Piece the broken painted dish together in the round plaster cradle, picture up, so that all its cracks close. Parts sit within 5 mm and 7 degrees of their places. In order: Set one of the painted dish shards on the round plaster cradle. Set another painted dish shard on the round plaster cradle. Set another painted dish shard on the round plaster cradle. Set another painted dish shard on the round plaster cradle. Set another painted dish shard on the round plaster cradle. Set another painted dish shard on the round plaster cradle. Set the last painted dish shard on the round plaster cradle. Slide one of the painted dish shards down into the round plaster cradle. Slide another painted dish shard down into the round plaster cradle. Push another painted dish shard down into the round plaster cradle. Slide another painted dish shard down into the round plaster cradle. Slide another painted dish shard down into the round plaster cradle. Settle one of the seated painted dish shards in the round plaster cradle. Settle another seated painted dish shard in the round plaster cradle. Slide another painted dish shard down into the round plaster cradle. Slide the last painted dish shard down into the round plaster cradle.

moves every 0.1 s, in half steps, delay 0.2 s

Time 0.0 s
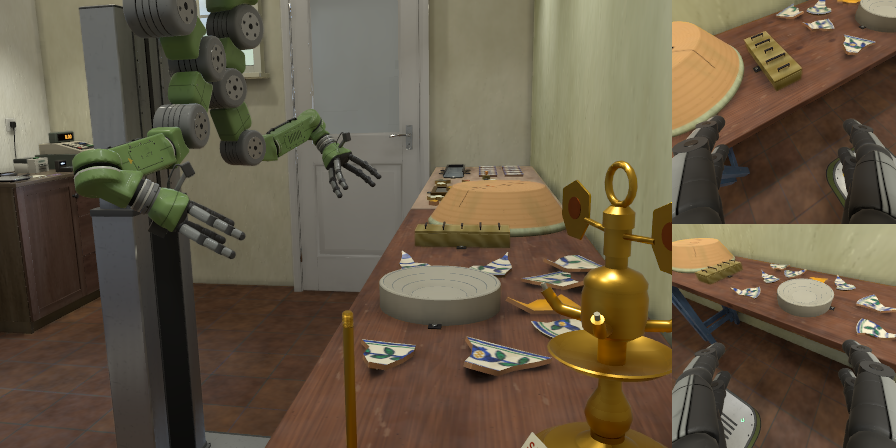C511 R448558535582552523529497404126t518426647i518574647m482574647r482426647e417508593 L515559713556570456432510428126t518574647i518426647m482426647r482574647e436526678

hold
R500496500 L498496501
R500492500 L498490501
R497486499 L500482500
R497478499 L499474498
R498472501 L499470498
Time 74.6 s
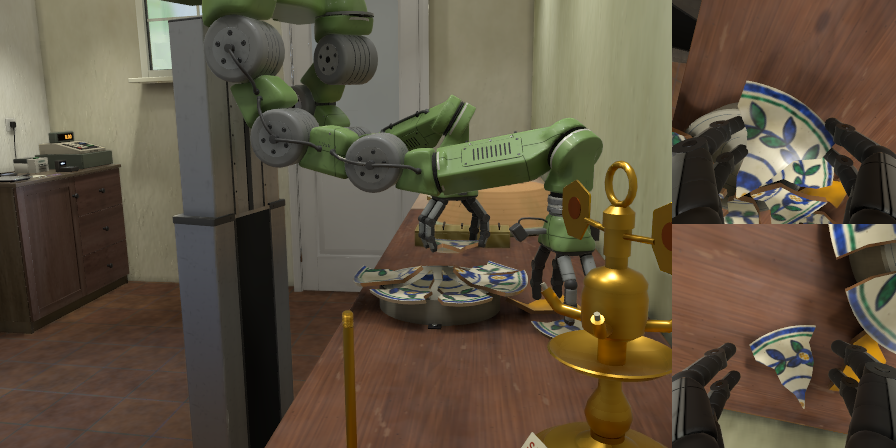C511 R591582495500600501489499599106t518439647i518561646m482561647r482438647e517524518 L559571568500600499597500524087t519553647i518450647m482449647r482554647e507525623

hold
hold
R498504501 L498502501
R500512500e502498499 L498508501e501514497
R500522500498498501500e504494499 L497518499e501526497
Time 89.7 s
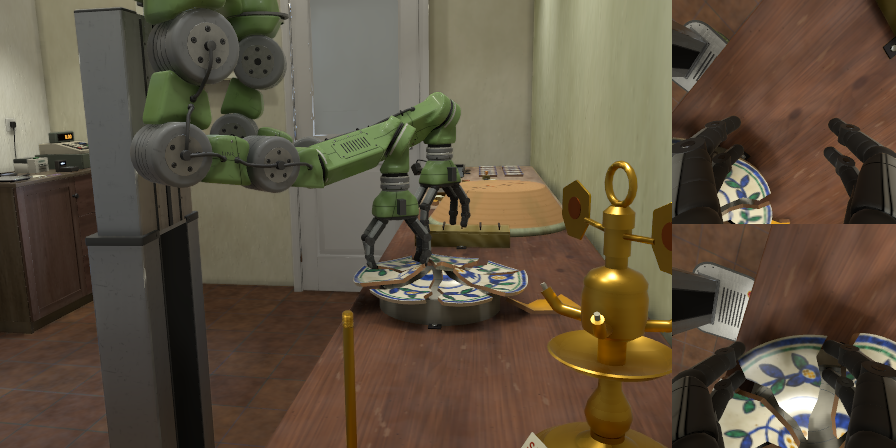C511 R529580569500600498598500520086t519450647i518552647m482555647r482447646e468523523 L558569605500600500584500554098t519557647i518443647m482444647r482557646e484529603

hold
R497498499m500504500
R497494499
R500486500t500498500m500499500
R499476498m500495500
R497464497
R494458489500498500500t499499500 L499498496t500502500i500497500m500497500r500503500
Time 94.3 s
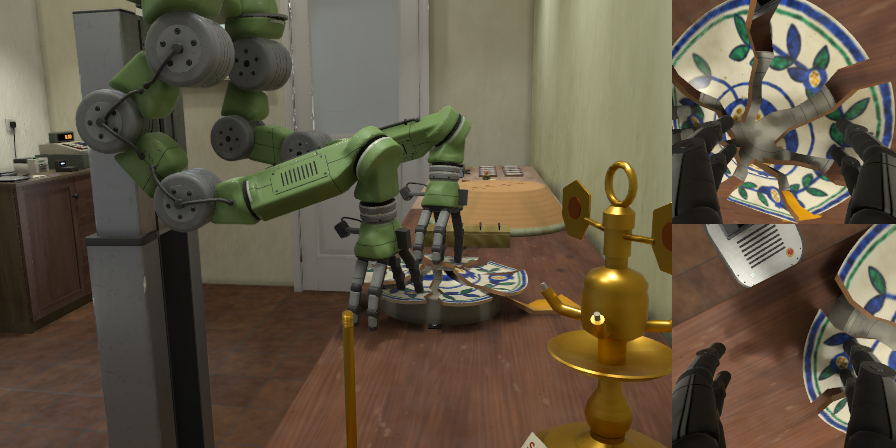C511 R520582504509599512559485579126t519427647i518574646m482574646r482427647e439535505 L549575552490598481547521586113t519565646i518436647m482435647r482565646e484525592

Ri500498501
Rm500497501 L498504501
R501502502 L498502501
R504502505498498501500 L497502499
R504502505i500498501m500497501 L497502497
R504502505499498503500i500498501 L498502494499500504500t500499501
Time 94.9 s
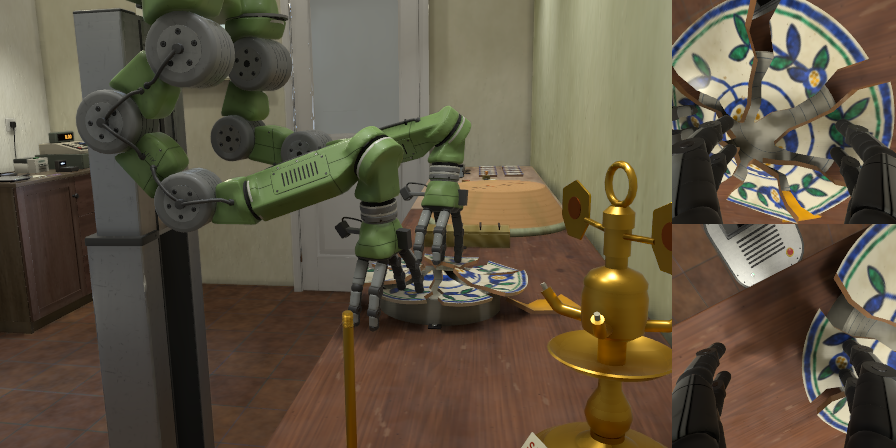C511 R520582504509599512559485580126t519427647i518573646m482573646r482427647e440535505 L549575552490598481547522586114t518566646i518436647m482435647r482565646e484524592

R504502505499498503500 L498502492502500508500r500500501
R504504505 L500502492503500510500
R501504504498498501500 L499504490502498508500t501498500
R501504504i500497501 L496506493
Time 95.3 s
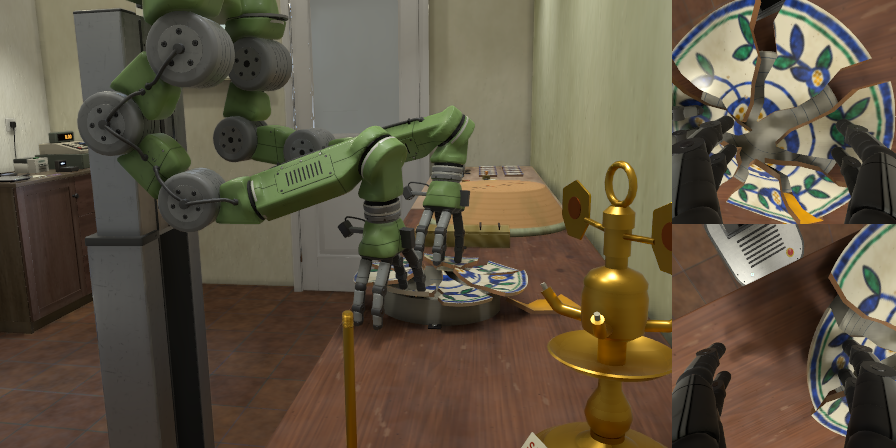C511 R522582505508599512558486580126t519427647i518574646m482573646r482427647e441535505 L549575551486598483546521586114t518566647i518436647m482435647r482566647e487523591

R502504506 L494506494499500503500
R502504506 L494504495
R502504506 L496504495t500501500
R501504504m500497502 L496504495r500502499
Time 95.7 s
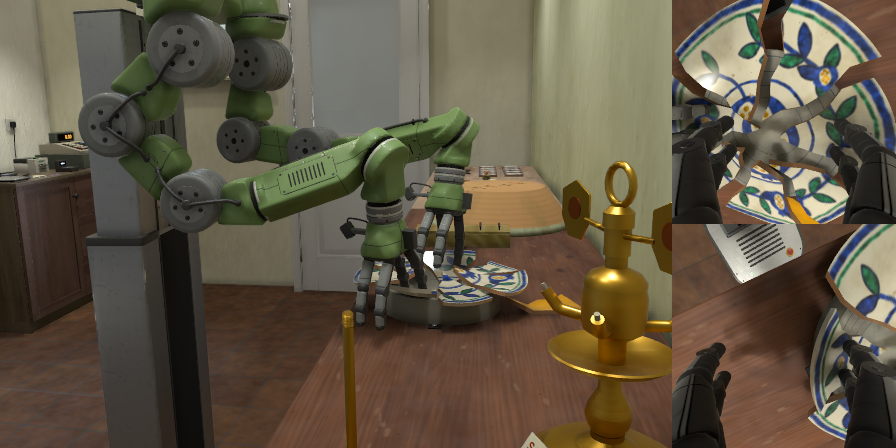C511 R522583506508599511557486581126t519427647i518574646m482573646r482427647e442536505 L548576549485597483545522587112t519564647i518436647m482435647r482564648e488523590

R501504504 L496506495
R502504506 L496506495t499501500
R502506506i500496502 L496504493r500503499
R502506506 L496506493t499502500
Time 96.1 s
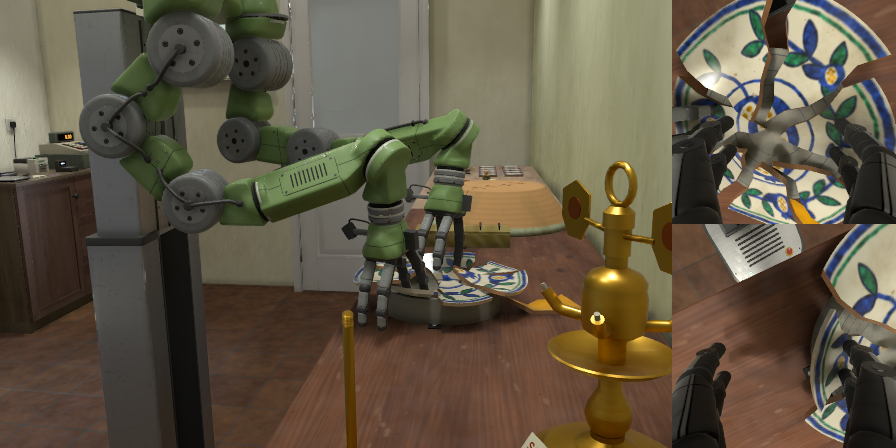C511 R523583507508599511557486581126t519427647i518573646m482573647r482427647e442536505 L548577548485597484545522587112t519564647i518436647m482435647r482563647e488523590

R502506506 L496506495r500503499
R502504506m500496501 L496504495t500502499
R499504504 L496506495r500503499
Ri500496501 L496506495
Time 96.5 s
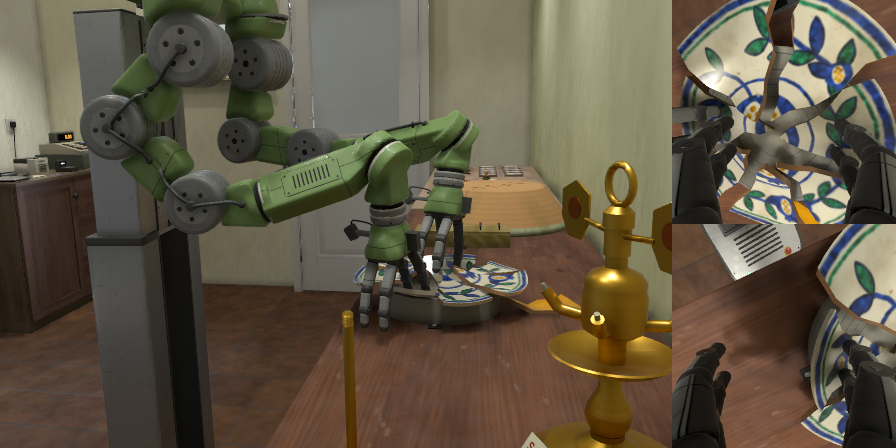C511 R524584508508599511557486581126t519427647i518573647m482573647r482427647e443536505 L547577546485597484545521587113t518565647i518436647m482435647r482565647e488523589

L497504497
hold
hold
R497502499
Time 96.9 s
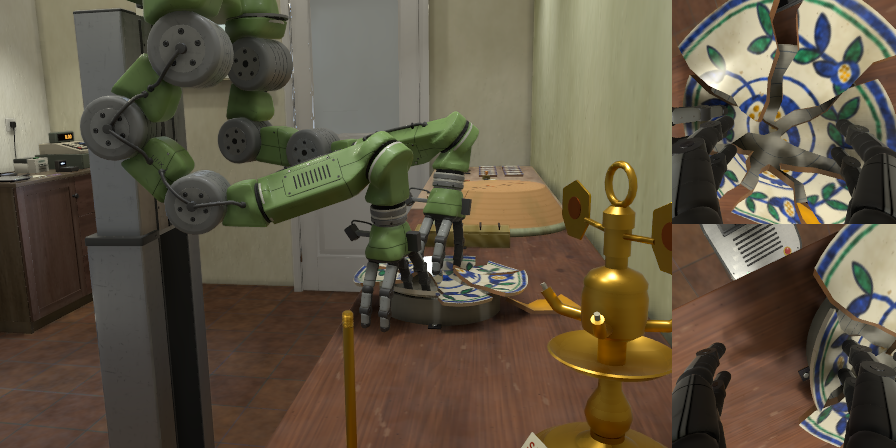C511 R524584509508599512557486581126t519427647i518573647m482573647r482427647e443536505 L547578545485598484545521587114t518566646i518436647m482435647r482566646e488523589

L497502503496502499500
L495500506495504497500
L495500506496502495500
Rm500497501 L495500506497502497500r500501500
L497500503495502497500r500499501
L497500503
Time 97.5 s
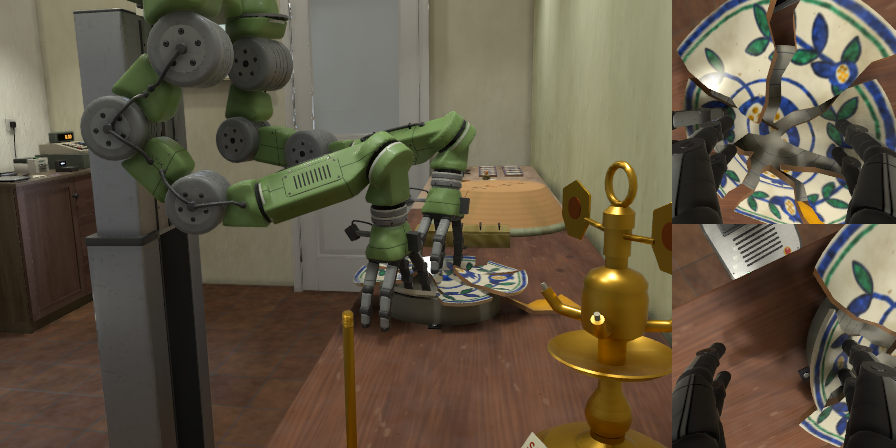C511 R524584509508599512557486581126t519427647i518573647m482573647r482427647e443536505 L547577546487598483547521586113t518564646i518436647m482435647r482567646e486524590

L497502503497502499500
Lt500502501r500499500
hold
hold
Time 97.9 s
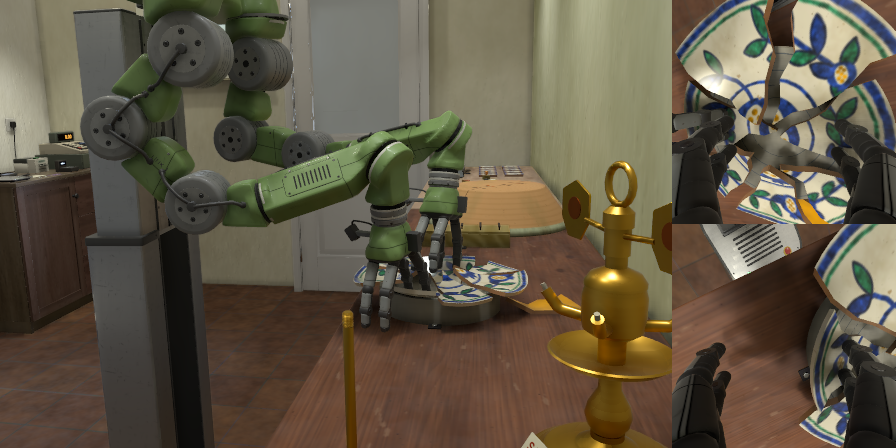C511 R524584509508599512557486581126t519427647i518573647m482573647r482427647e443536505 L547577546488598481548522585112t518564646i518436647m482435647r482566647e485525590

hold
L498504501497496499500t500503499
L501504502497494497500
L501502502497492497500
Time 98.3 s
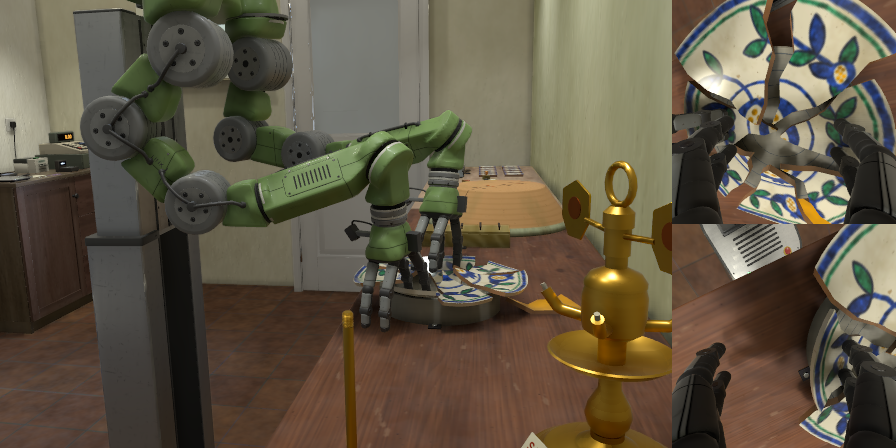C511 R524584509508599512557486581126t519427647i518573646m482573647r482427647e443536505 L547577546489598482547522585112t518564648i518436647m482435647r482565647e485525590

L503502501497490497500t500503499
L503502501495492497500t500504499
L501502502495494497500
Ri500496502 L501504502498496501500t500504499
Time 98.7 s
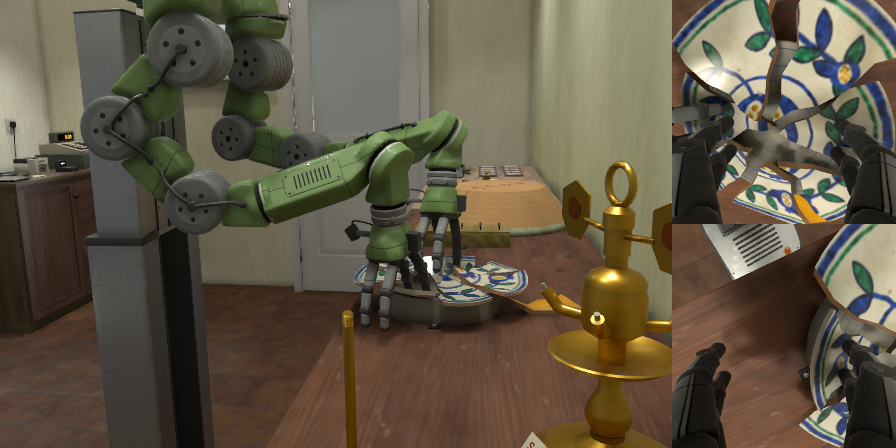C511 R524584509508599512557486581126t519427647i518573647m482573647r482427647e443536505 L548577546493598480543522588113t519564647i518436647m482435647r482565647e483526591

L503504501502496506500
L504504501502496508500
L503504501502496506500
Ri500495501 L499504503499500504500t500504499
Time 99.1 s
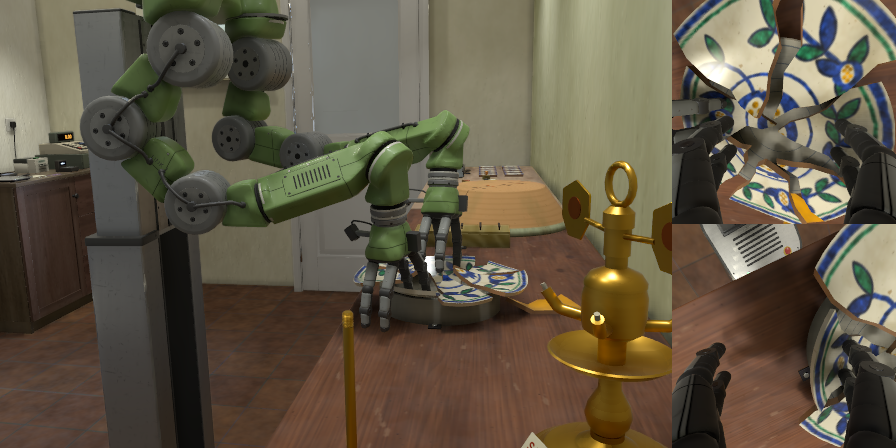C511 R524584509508599512557486581126t519427647i518573647m482573647r482427647e443536505 L548577546491598481539521589113t519565647i518436647m482435647r482565647e485525590

L497502505499504504500
L497502505499508504500
L497502505499508504500t500503499
L497502505499508504500
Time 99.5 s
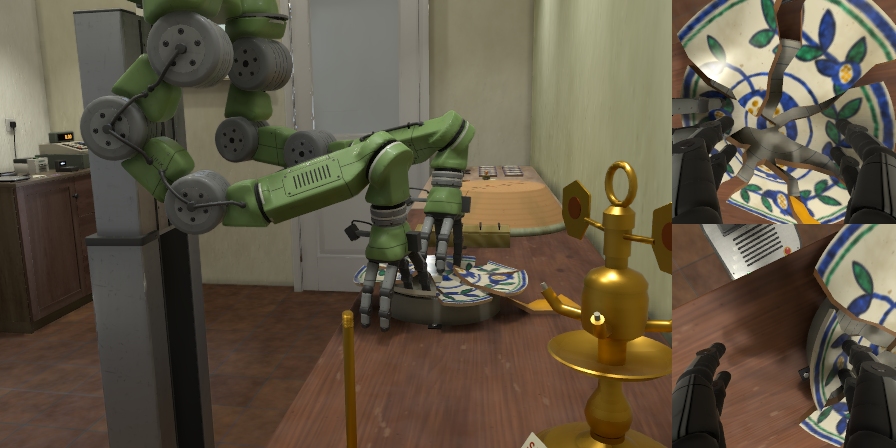C511 R524584509508599512557486581126t519427647i518573646m482573647r482427647e443536505 L548577546488598482541522589113t519565647i518436647m482435647r482564647e487524590

L495502506501508504500
hold
Lr500502500
Ri500496502 L499502503498502501500r500502499
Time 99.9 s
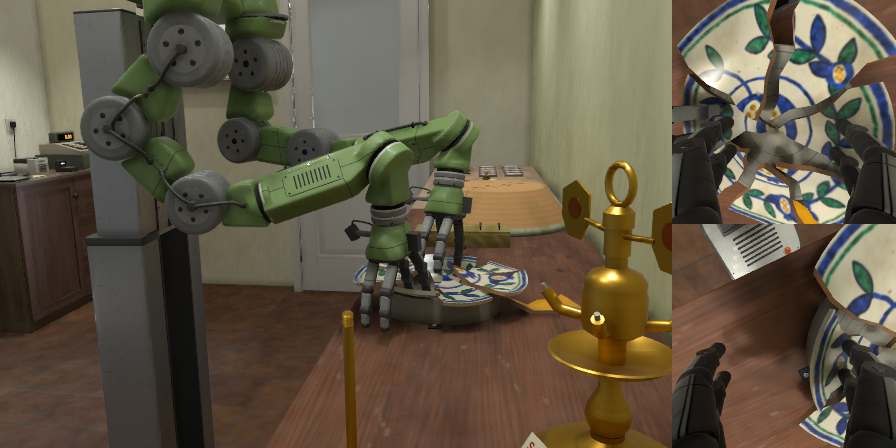C511 R524584509508599512557486581126t519427647i518573646m482573647r482427647e443536505 L548577546485597484544522587113t519565646i518436647m482435647r482564647e488523589

Lr500503499
hold
hold
L498504501504500499500
L496508499511500494500
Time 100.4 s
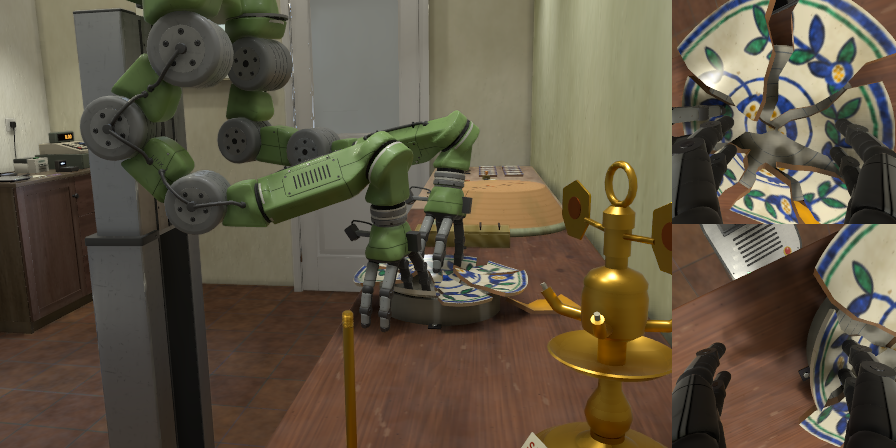C511 R524584509508599512557486581126t519427647i518573647m482573647r482427647e443536505 L548577546485597483545522587113t519565646i518436647m482435647r482564647e488523589

L496512499517500493500
L495514497518502490500
L495516497520502490500t499502500r500503500
L495518497520500490500
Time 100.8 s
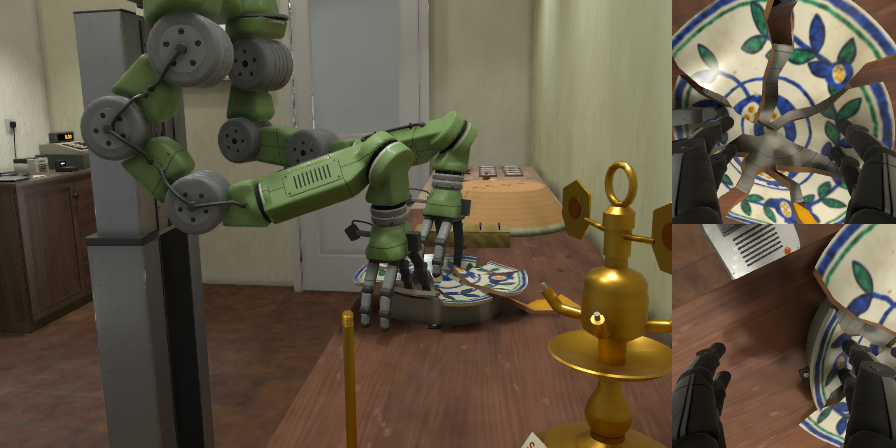C511 R524584509508599512557486581126t519427647i518573647m482573647r482427647e443536505 L548579546489599493546512588114t519566646i518436647m482435647r482564647e487524587

L495516497518500492500r500504500
L496516499517500493500r500504499
L498514501513500494500t501499500
L498510501508500498500t501498501
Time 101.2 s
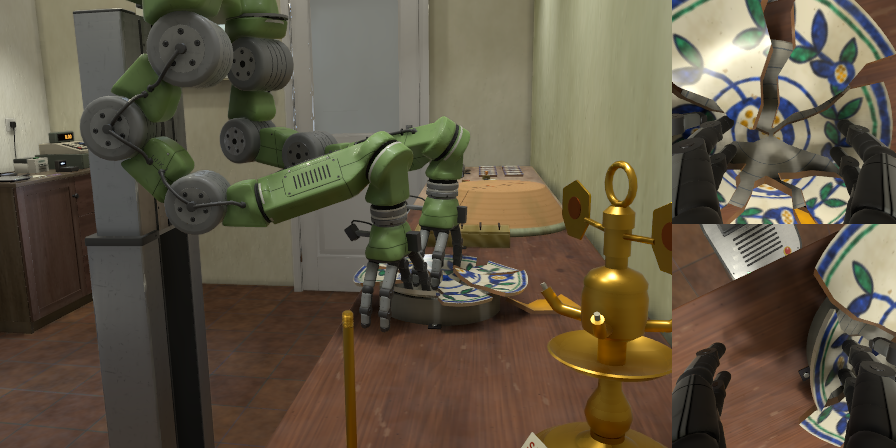C511 R524584509508599512557486581126t519427647i518573647m482573647r482427647e443536505 L547582545496600507547495588116t518568646i518436647m482435647r482565647e486525584

L499508503506500498500
L499508503504500499500
Rm500497500 Lt500499500
hold
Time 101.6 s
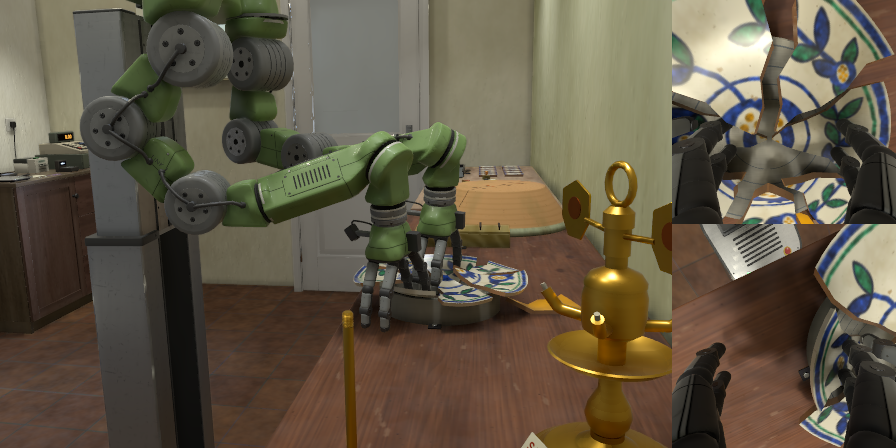C511 R524584509508599512557486581126t519427647i518573647m482573647r482427647e443536505 L547583545500599514547487588114t519566647i518436647m482435647r482565647e486526582

Li500499499
Ri500495501
Rm500498501
Rm500498502
R498500501
R498498501
R497496499 Li500500501
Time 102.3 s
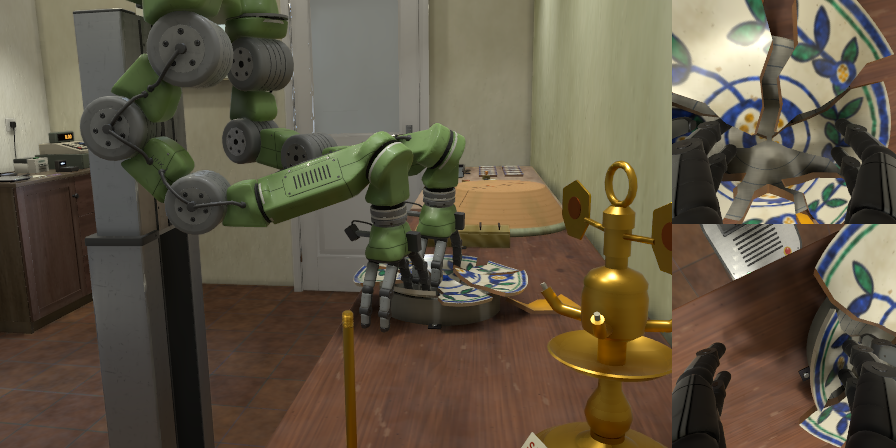C511 R524584509508599511557486581126t519427647i518573646m482573646r482427647e443536505 L547583545500599514547487588114t519565647i518435646m482435647r482565646e486526582

R497492499i500496502
R496484499 Lm500499499
R483472499498500501500
R468464499495502504500i500501500m500501500
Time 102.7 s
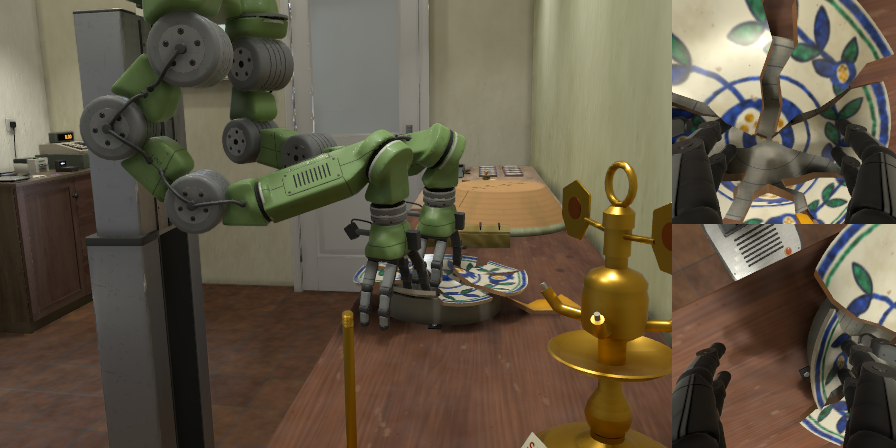C511 R524583508508599511557486581126t519427647i518571647m482572647r482427647e443535505 L547583545500599514547487588114t519565647i518435647m482435647r482565646e486526582

R453466511495512506500i500503499m500502499 Lm500500501r500502500
R445474526495524504500i500504499 Lm500500501
R445486545497536503500
R450494562499546503500
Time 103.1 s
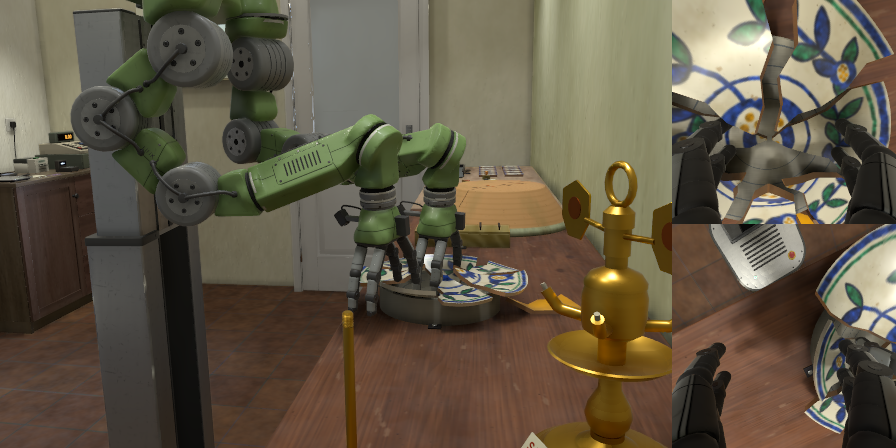C511 R516576509506599508562490577126t519427647i518571647m482572647r482427647e435531505 L547583545499599514547488588113t519565647i518435647m482434646r482566646e486526582

R456500573501552502500 Li500499500r500501500
R463502577501554502500 Li500499500
R473504574500550500500 Li500499499
R480504569500544500500
